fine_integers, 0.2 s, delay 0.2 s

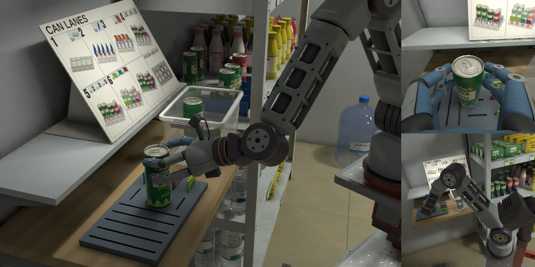R 918 -268 133, 42 -84 -34, -90 -45 0, 55, tips 18 -35 146, 18 36 147, -18 36 146, -18 -35 146. Base. Camera 1387 407 600, -59 -68 -44, -75 66 -1
91778,-26799,13346,18466,-11411,12901,5478,1820,-3521,14636,1842,3558,14669,-1842,3555,14632,-1842,-3532,14617,0,0,0

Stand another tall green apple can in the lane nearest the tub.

91734,-26771,13689,18465,-11412,12900,3472,1821,-813,13818,1842,-154,13361,-1842,-104,13425,-1842,126,13417,-5,14,0
